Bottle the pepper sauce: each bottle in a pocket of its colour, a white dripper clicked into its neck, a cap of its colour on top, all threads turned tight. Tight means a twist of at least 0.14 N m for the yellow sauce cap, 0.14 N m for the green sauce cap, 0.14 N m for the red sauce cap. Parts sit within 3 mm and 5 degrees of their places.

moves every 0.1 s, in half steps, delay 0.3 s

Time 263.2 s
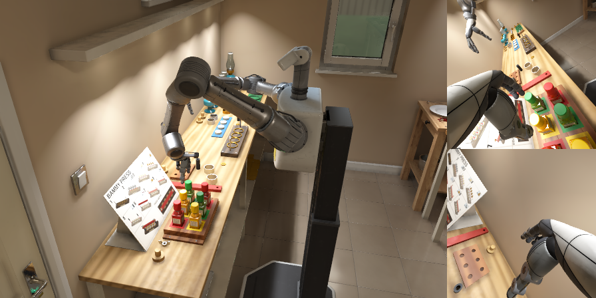C528 R447686699500600500404500472104t509490633i525612635m506613635r489613631e553656732 L465703572499600500510500401075t511494634i526405635m507402635r489456571e486576513

L538486478500466500500m500497500
L527494486500486500500
L513498494
hold
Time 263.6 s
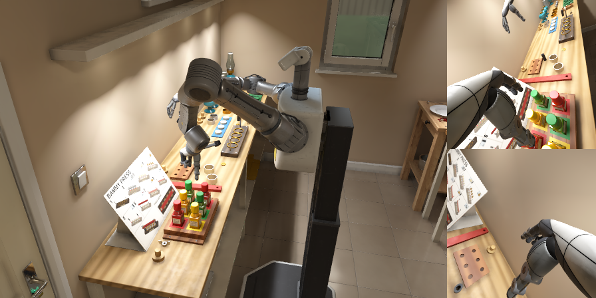C528 R447686699500600500404500472104t509490633i525612635m506613635r489613631e553656732 L474696567500600500552500414096t509505634i526393635m507392635r489456571e493577494

hold
hold
hold
hold
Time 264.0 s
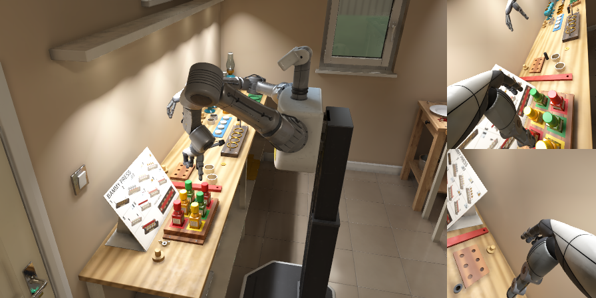C528 R446686699500600500404500472104t509490633i525612635m506613635r489613631e553656732 L475696567501600500553500415097t509505634i526393635m507392635r489456571e493577493

hold
hold
hold
hold
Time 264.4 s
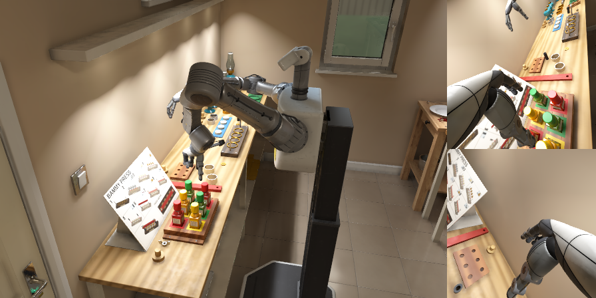C528 R447686699500600500404500472104t509490633i525612635m506613635r489613631e553656732 L475696567501600500553500415097t509505634i526393635m507392635r489456571e493577493

hold
hold
hold
hold
